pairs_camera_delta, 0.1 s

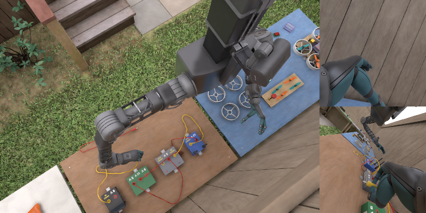R -124 301 1391, 38 37 85, 88 -41 -22, 0, tips 18 36 106, 19 56 108, 6 45 62, -10 43 55. L 525 118 1351, -47 87 17, -71 -49 51, 96, tips 15 12 123, 21 -106 124, 4 -106 125, -13 -107 122. Base. Camera 1530, -2 -28 -96

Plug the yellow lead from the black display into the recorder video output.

R: position x=+25 y=-9 z=-5 rotation rx=-11.6 ry=+3.0 rz=-7.5 thumb thumb_x=+2 thumb_y=+19 thumb_z=-13 index index_x=+4 index_y=-18 index_z=-13 middle middle_x=+0 middle_y=+0 middle_z=+0 ring ring_x=+0 ring_y=-1 ring_z=+1 | L: position x=+0 y=+0 z=+0 | base forward=+0 left=+0 turn_left=+0.0
